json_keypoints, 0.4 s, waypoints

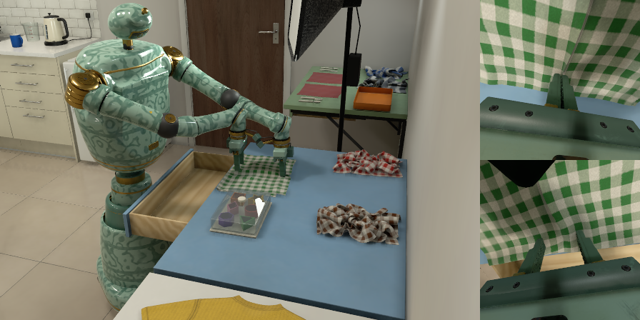R 460 155 816, 1 1 -100, 28 -96 0, 54. L 632 206 795, 6 1 -100, -26 96 0, 2. Base. Camera 1338 -1298 1638, -47 77 -43, 86 51 -2
{"right": {"points": [458.5, 154.4, 935.9, 449.9, 190.9, 816.0, 470.4, 119.6, 815.8]}, "left": {"points": [624.5, 204.4, 914.4, 629.3, 216.5, 794.7, 635.0, 195.6, 794.7]}, "base": [0.0, 0.0, 0.000]}

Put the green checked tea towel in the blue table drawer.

{"right": {"points": [460.0, 154.1, 932.5, 451.4, 190.3, 812.5, 471.8, 119.0, 812.4]}, "left": {"points": [624.2, 205.2, 910.8, 629.2, 216.7, 791.0, 634.5, 197.4, 791.0]}, "base": [0.1, 0.0, -0.001]}
